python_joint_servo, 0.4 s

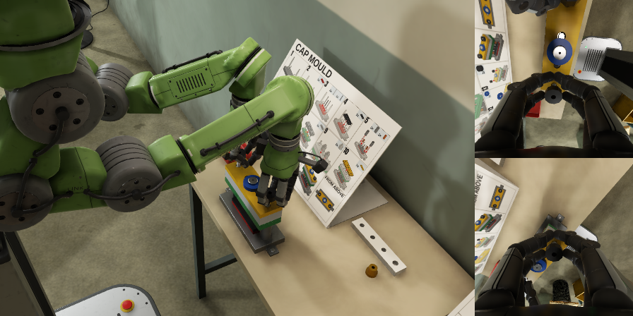R joints 2 -33 94 46 128 137 -89, 456 -213 166, -1 0 -100, -82 -57 1, 0, tips 18 -6 146, 18 7 146, -18 22 147, -18 -22 146. L joints -36 4 49 63 111 158 153, 451 -76 166, 0 0 -100, -100 -8 0, 0, tips 18 6 146, 18 -7 146, -18 -22 146, -18 22 146. Torso joints 767. Base. Camera 35 -767 920, 37 63 -68, 87 -48 2
right.servo_j([0.036, -0.574, 1.641, 0.805, 2.232, 2.394, -1.550])
right.gripper.move(0.000)
right.move_thumb(0.018, -0.006, 0.146)
right.move_index(0.018, 0.007, 0.146)
right.move_middle(-0.018, 0.022, 0.147)
right.move_ring(-0.018, -0.022, 0.146)
left.servo_j([-0.637, 0.077, 0.859, 1.093, 1.945, 2.751, 2.667])
left.gripper.move(0.000)
left.move_thumb(0.018, 0.006, 0.146)
left.move_index(0.018, -0.007, 0.146)
left.move_middle(-0.018, -0.022, 0.146)
left.move_ring(-0.018, 0.022, 0.146)
torso.move(0.767)
base.move(0.000, 0.000, 0.000)

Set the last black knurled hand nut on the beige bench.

right.servo_j([0.114, -0.471, 1.458, 0.953, 2.133, 2.530, -1.320])
right.move_thumb(0.018, -0.003, 0.145)
right.move_index(0.018, 0.004, 0.145)
right.move_middle(-0.018, 0.018, 0.145)
right.move_ring(-0.018, -0.018, 0.145)
left.servo_j([-0.594, -0.103, 1.110, 1.012, 1.983, 2.709, 2.278])
left.move_thumb(0.018, 0.004, 0.145)
left.move_index(0.018, -0.003, 0.144)
left.move_middle(-0.018, -0.018, 0.145)
left.move_ring(-0.018, 0.017, 0.145)
torso.move(0.773)
